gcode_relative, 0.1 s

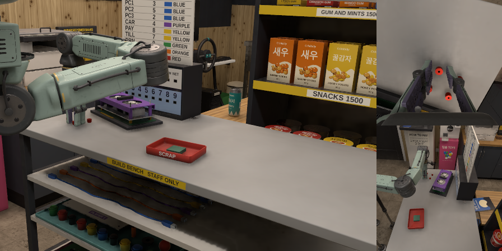R 564 295 21, 0 0 -100, -33 94 0, 29. Base. Camera -123 -876 400, 69 66 -29, 70 -72 4

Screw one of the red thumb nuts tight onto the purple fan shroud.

G91 G1 X0.0 Y0.0 Z0.0 A0.0 B0.0 C0.0 S8.4
